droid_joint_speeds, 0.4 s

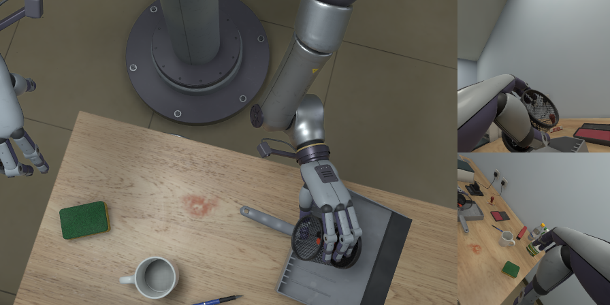R joints -17 10 99 -39 45 32, 527 -247 376, 0 0 -100, 100 0 0, 106, tips 16 -12 136, 28 115 137, 5 116 138, -18 116 134. L joints -6 61 96 9 -74 -3, 749 183 143, 86 -14 -50, -51 -33 -79, 73, tips 17 -5 137, 26 -94 138, 5 -96 138, -16 -95 134. Camera 749 14 1093, -20 3 -98, 13 99 0

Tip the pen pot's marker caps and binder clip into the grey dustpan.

[0.00, 0.00, 0.00, 0.00, 0.00, 0.00, 0.00, 0.000, 0.000, 0.000, 0.000, 0.000, 0.000, 0.000, 0.000, 0.000, 0.000, 0.000, 0.000, 0.29, -0.03, -0.18, -0.45, 0.53, -0.45, 0.45, -0.004, 0.000, -0.002, 0.000, 0.000, 0.000, 0.000, 0.000, 0.000, 0.000, 0.000, 0.000]
